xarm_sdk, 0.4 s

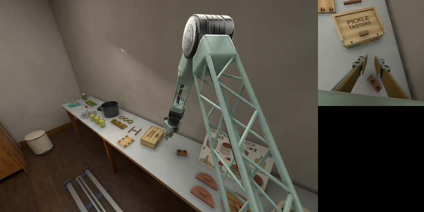R 816 122 140, 33 8 -94, 55 -83 12, 30. Base. Head 0 27. Camera 71 210 830, 89 0 -45, 0 -100 0
arm.set_servo_cartesian([816.1, 122.0, 139.9, 172.6, -18.4, 36.1])
arm.set_gripper_position(146)
base.move(0.0, 0.0, 0.0)
head.move(0.0, 26.7)

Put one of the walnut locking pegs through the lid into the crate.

arm.set_servo_cartesian([780.1, 75.4, 127.2, 173.0, -21.4, 23.3])
